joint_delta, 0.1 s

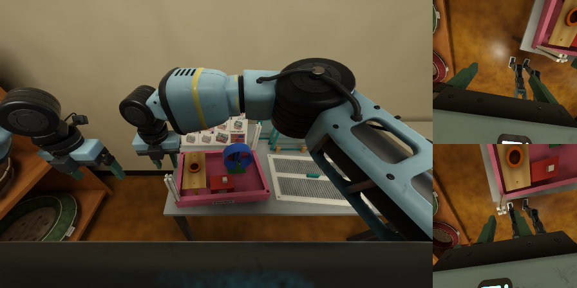R joints 113 -14 -102 72 107 -79 79, 384 158 1065, 1 0 -100, 8 -100 0, 40. L joints 107 74 -89 129 96 -94 54, 331 333 1084, 0 -1 -100, 0 -100 1, 110. Torso joints 509. Base. Head 0 45. Camera 105 1 1436, 71 0 -71, 0 -100 0

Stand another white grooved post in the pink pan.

R500502500502500501500500 L500498500500500499502500 B510485500 E499500
